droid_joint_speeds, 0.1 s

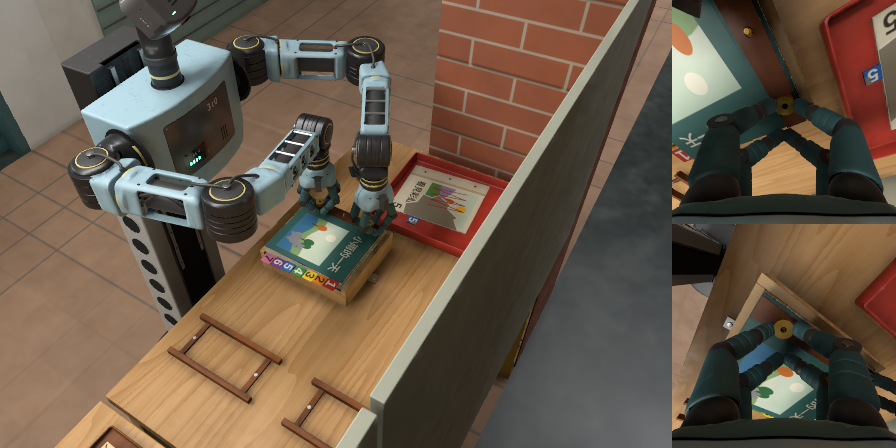R joints 90 -4 -96 95 -90 84 -115, 327 114 91, 0 0 -100, 84 55 0, 15, tips 19 -16 131, 19 15 130, -19 6 128, -19 -7 128. L joints 88 35 -94 99 -92 85 124, 472 112 91, 0 -1 -100, 49 87 -1, 14, tips 19 16 130, 19 -14 130, -19 -5 127, -19 6 127. Torso joints 680. Base. Camera 901 -709 1048, -38 59 -71, 86 50 -5

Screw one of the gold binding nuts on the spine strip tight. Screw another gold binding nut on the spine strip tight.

[0.02, 0.00, -0.01, 0.15, -0.04, -0.01, 2.41, 1.00, -0.001, 0.021, -0.010, 0.000, -0.022, -0.015, 0.000, -0.027, -0.012, 0.000, 0.023, -0.012, -0.02, -0.01, 0.01, 0.10, 0.00, 0.01, -2.13, 1.00, 0.000, 0.000, 0.000, 0.000, 0.000, 0.000, 0.000, 0.000, 0.000, 0.000, 0.000, 0.000, 0.000, 0.000, 0.000, 0.00]
